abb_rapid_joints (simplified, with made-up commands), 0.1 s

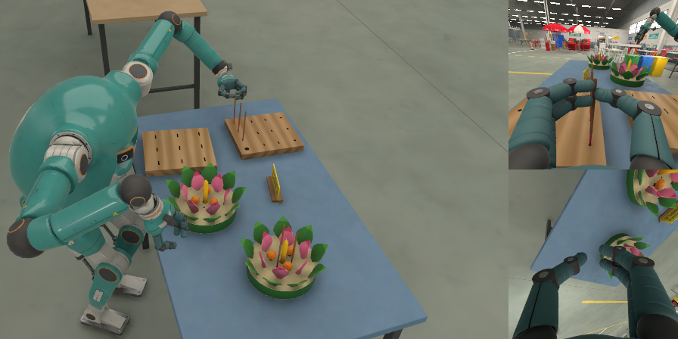R joints 35 97 27 101 111 -97 -46, 462 -402 1011, 27 30 -91, 22 90 37, 17, tips 0 -18 146, 12 16 146, -12 17 146. L joints 99 117 -122 91 35 83 132, 413 447 916, 52 -86 1, -86 -52 1, 0, tips 0 10 129, 12 -7 131, -12 -7 130. Torso joints 352. Base. Camera 783 -1255 2024, -12 75 -65, 97 22 8
T_ROB_R: MoveAbsJ [34.5,96.7,27.1,100.9,111.0,-97.0,-46.4], v10, fine, tool0;
T_ROB_R: g_MoveTo 17.3;
T_ROB_R: Set_thumb [0.0,-17.8,145.9];
T_ROB_R: Set_index [11.5,16.3,146.4];
T_ROB_R: Set_middle [-11.5,16.8,146.2];
T_ROB_L: MoveAbsJ [99.1,117.2,-122.4,91.4,34.7,83.4,132.1], v10, fine, tool0;
T_ROB_L: g_MoveTo 0.0;
T_ROB_L: Set_thumb [0.0,10.1,129.3];
T_ROB_L: Set_index [11.5,-6.6,130.6];
T_ROB_L: Set_middle [-11.5,-6.9,129.9];
Set_torso [352.0];
Set_base [0.0,0.0,0.0];

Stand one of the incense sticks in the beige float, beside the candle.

T_ROB_R: g_MoveTo 17.4;
T_ROB_R: Set_thumb [0.0,-17.0,145.9];
T_ROB_R: Set_middle [-11.5,16.9,146.2];
T_ROB_L: MoveAbsJ [99.3,118.0,-121.5,91.8,34.1,83.0,133.2], v40, fine, tool0;
T_ROB_L: Set_thumb [0.0,7.1,127.1];
T_ROB_L: Set_index [11.5,-3.4,128.4];
T_ROB_L: Set_middle [-11.5,-5.7,128.8];
Set_base [-0.1,0.0,0.0];
